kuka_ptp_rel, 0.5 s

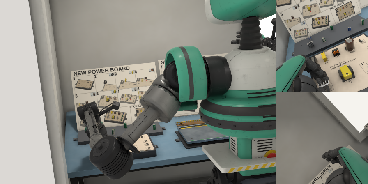R joints 19 16 5 133 33 -55 80, 528 -167 1207, 56 82 -5, 82 -56 11, 96, tips 15 -12 123, 21 106 124, 4 106 125, -13 107 122, -28 104 102. L joints -30 45 36 115 67 -63 2, 369 436 857, -2 -25 -97, -100 -8 5, 6, tips 16 -35 124, 24 -55 126, 6 -56 125, -10 -42 56, -22 -42 51. Torso joints 275. Base. Camera -989 482 1505, 94 -13 -31, -16 -99 -6

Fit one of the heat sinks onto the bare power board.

L: PTP_REL {A1 0.03, A2 0.07, A3 0.07, A4 0.04, A5 0.05, A6 -0.10, A7 0.07}
L: GRIP(13.0)
L: SET_thumb({thumb_x -2.1, thumb_y 16.5, thumb_z 4.1})
L: SET_index({index_x 1.5, index_y -11.0, index_z 2.8})
L: SET_middle({middle_x 0.1, middle_y -9.4, middle_z 3.0})
